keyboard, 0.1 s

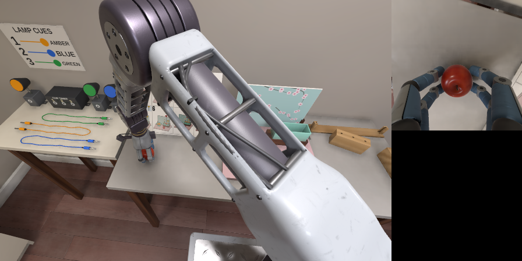R -208 673 433, 0 100 0, -16 0 99, 46, tips 19 -30 147, 18 32 147, -18 30 147, -18 -27 147. Base. Camera 703, 0 77 64, 100 0 0

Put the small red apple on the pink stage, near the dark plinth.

> x18 thumb 0 2 0 index 0 -3 -1 middle 0 -3 -1 ring 0 3 -1
